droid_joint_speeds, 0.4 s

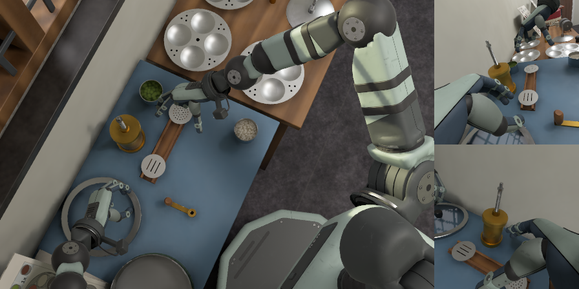R joints 131 27 15 112 -15 2 -15, 511 -93 130, -13 56 -82, 97 22 0, 81, tips 13 -11 103, 20 89 104, 5 90 105, -9 34 55. L joints 118 46 36 102 1 -25 -52, 491 120 121, -29 -44 -85, -75 65 -8, 28, tips 13 -20 104, 19 -61 105, 5 -60 104, -8 -34 55. Torso joints 705. Base. Camera 252 125 1272, 13 -19 -97, -80 -61 1

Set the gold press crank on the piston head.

[0.00, 0.00, 0.00, 0.01, 0.00, 0.01, 0.00, 0.00, 0.000, 0.000, 0.000, 0.000, 0.000, 0.000, 0.000, 0.000, 0.000, 0.000, 0.000, 0.000, 0.00, -0.53, -0.08, 0.07, -0.05, -0.35, -0.67, 0.55, 0.000, 0.000, 0.000, 0.000, 0.000, 0.000, -0.003, -0.001, -0.001, 0.000, 0.000, 0.000, 0.000, 0.000, 0.000, 0.000]
